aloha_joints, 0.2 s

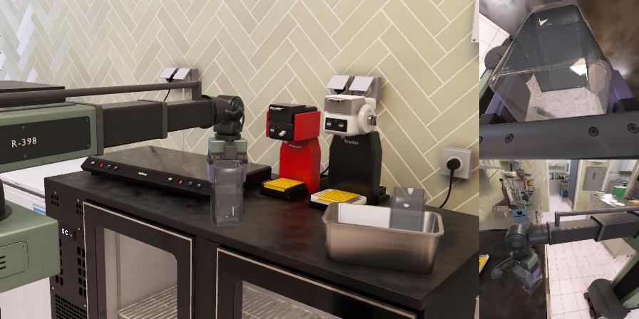R joints -6 165 155 0 -90 -47, 767 70 136, 0 0 -100, 79 -61 0, 74. Torso joints 769. Base. Camera -279 -850 478, 75 63 -21, 65 -76 2
[-0.097, 0.165, 0.155, 0.004, -1.571, -0.822, 0.79, 0.769, 0.000, 0.000, 0.000]

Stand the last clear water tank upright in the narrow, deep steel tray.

[-0.096, 0.164, 0.155, 0.003, -1.570, -0.822, 0.75, 0.797, 0.000, 0.000, 0.000]
